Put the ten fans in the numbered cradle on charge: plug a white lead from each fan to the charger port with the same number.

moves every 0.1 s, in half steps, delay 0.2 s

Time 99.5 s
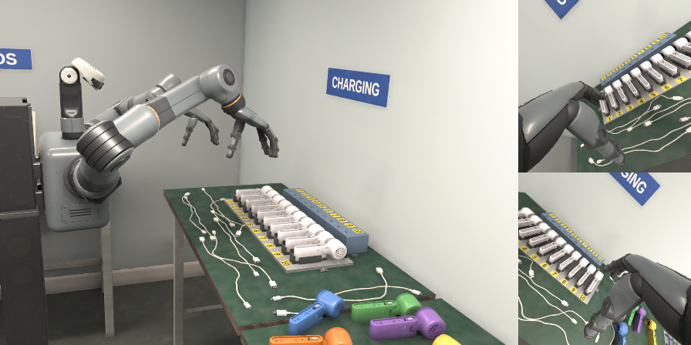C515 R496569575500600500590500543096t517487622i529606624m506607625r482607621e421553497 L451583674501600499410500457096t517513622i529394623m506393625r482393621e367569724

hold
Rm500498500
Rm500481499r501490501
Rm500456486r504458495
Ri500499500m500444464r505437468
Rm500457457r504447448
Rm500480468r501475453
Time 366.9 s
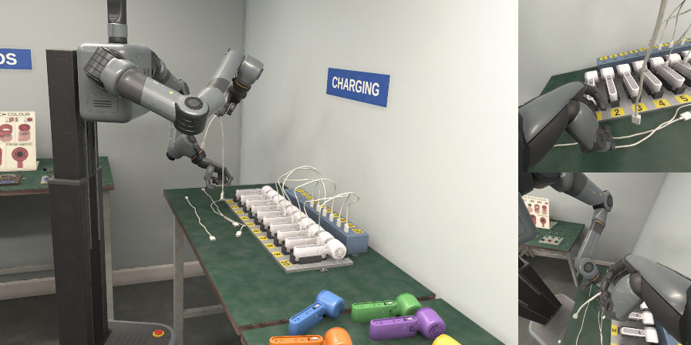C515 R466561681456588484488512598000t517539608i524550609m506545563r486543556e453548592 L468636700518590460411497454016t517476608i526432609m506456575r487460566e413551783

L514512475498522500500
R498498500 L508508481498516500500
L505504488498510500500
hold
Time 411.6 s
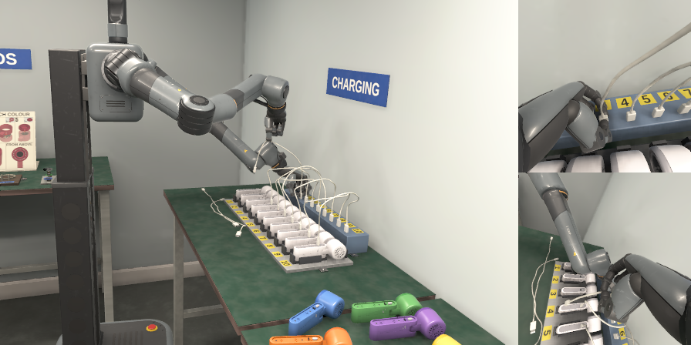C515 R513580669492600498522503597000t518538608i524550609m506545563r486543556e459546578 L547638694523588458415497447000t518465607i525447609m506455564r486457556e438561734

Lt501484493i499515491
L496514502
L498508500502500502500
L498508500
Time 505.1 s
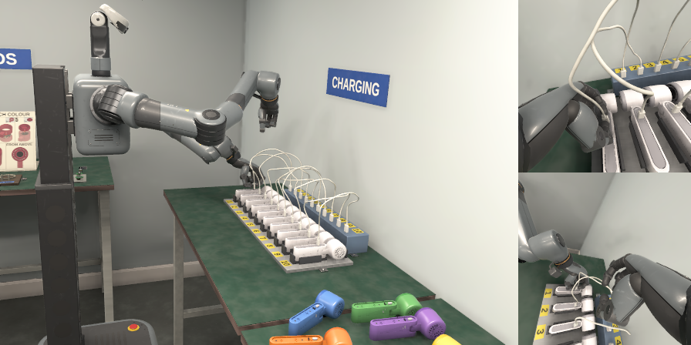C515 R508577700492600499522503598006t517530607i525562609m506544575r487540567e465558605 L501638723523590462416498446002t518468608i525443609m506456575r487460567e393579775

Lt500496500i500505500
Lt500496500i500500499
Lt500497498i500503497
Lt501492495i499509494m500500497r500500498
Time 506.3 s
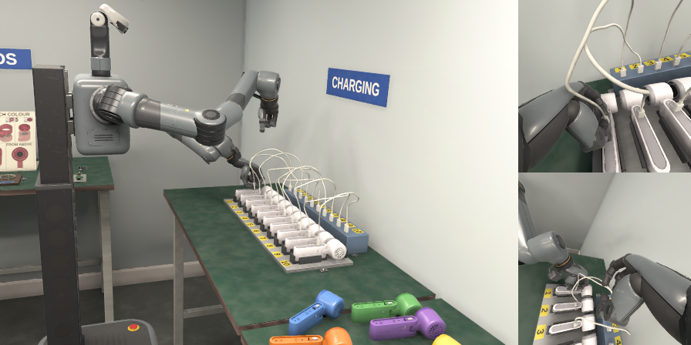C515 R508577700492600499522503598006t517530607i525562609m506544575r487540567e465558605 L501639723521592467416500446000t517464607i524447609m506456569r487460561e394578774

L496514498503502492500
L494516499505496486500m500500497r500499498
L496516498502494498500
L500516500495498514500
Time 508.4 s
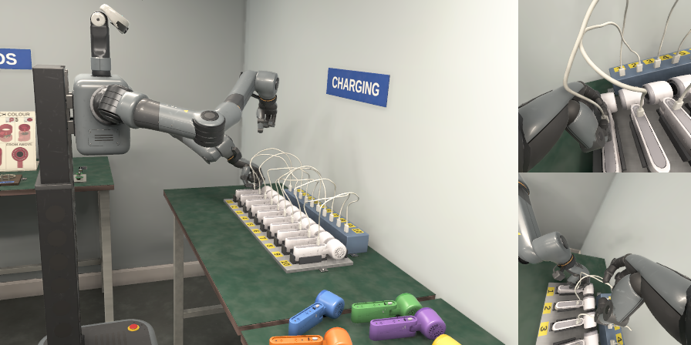C515 R506577697492600499522503598020t517522608i526572609m506544575r487540567e465559601 L501639723520592468415500447000t517465607i525446609m506455563r486458557e395578774

R467494449t500497501i500501501 L474452550t500508500i501490499m500501504r500501503
R467494449 L461436558t500512501i501485500m500500506r500501505e454448548
R467494449 L443430541t501515502i502482500m500500506r500501508e446444549
R467496447 L431426516t501514506i502484503m500500506e443448541
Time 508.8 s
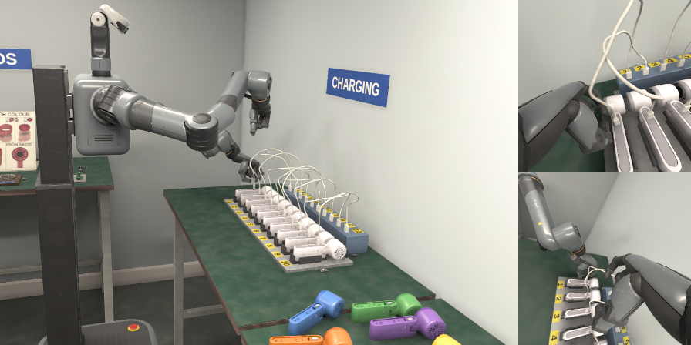C515 R498576685492600499522503598032t517513610i527580612m506544575r487540567e459559586 L498631731520592468415500447007t517471607i525439609m506456565r487459558e388571782

R469496448 L423430495t500510503m500500505r500500505e445454533
R472496452 L422432483t500505501m500501504e448456527
R476498460 L424440479m500501503e454460520
R481498470 L430444478e459458516
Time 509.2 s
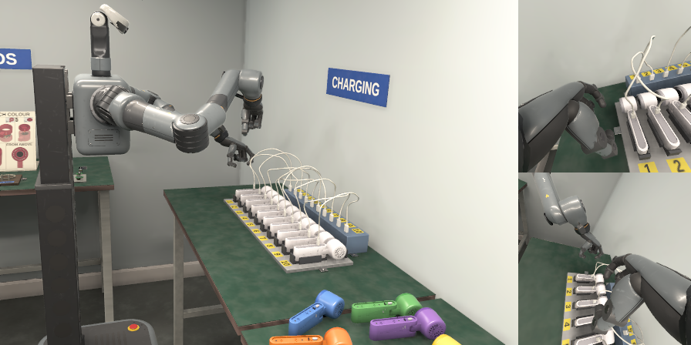C515 R491575674492600499522503598033t517513610i527580612m506544575r487540567e453558575 L483616734521592468415500447031t517486611i527421612m506456573r487460566e376561789

R488498481 L446458483m500500501
R493498489 L465474487
R497500494 L483488493
hold
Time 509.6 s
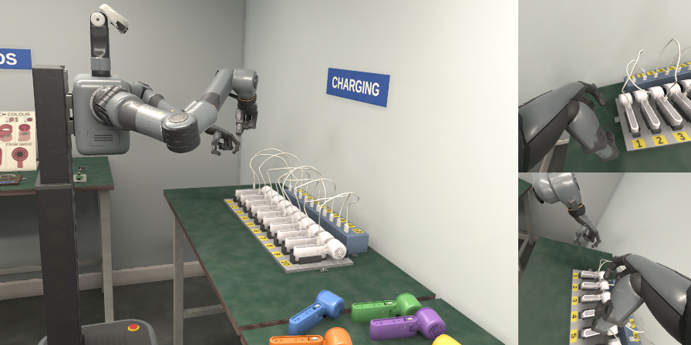C515 R488574668492600499522503598033t517513610i527580612m506544575r487540567e450557570 L470606730521592468415500447032t517487610i527420612m506457575r487460566e369555792

L500500500
hold
hold
hold
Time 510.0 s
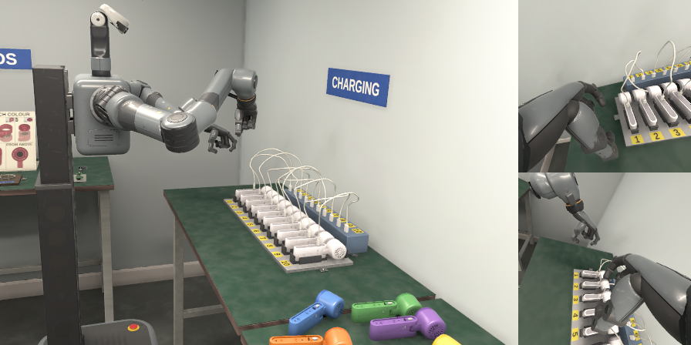C515 R488574667492600499522503598033t517513610i527580612m506544575r487540567e449556570 L468604729520592468415500447032t517487610i527420612m506456575r487460566e368553792

hold
hold
hold
hold
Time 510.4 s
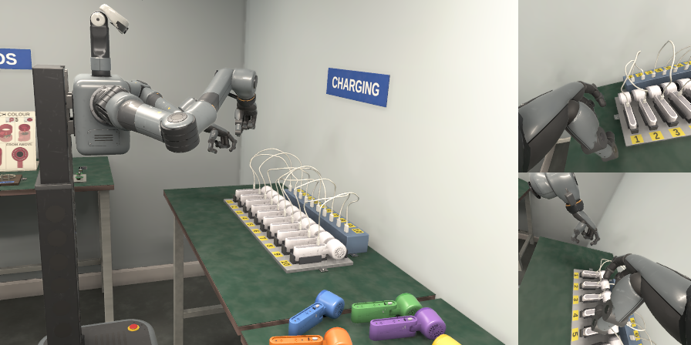C515 R487574667492600499522503598033t517513610i527580612m506544575r487540567e449556570 L468604729520592468415500447032t517487610i527420612m506456575r487460566e368553792

hold
hold
hold
hold
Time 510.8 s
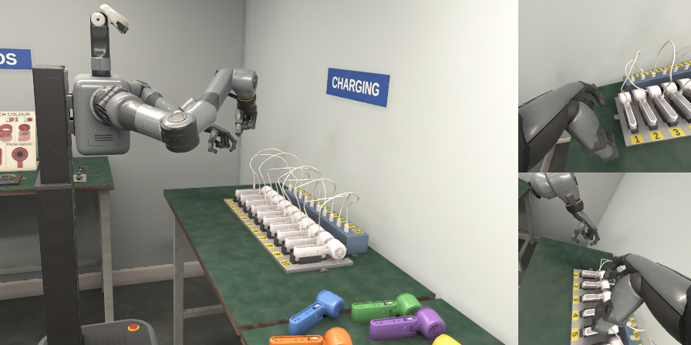C515 R488574667492600499522503598033t517513610i527580612m506544575r487540567e449556570 L468604729520592468415500447032t517487610i527420612m506456575r487460566e368553792

done
